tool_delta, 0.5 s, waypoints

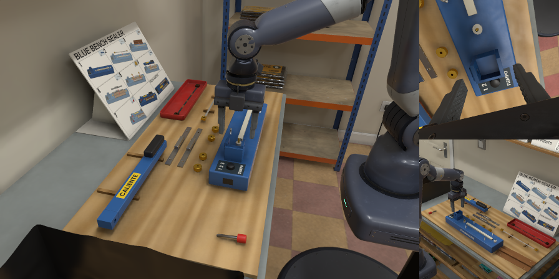R 76 404 670, 0 100 0, 97 0 -26, 66. Base. Camera 1408, 1 54 84, 100 -2 0

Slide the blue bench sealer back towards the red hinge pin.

R499498547500500500500 B500500500
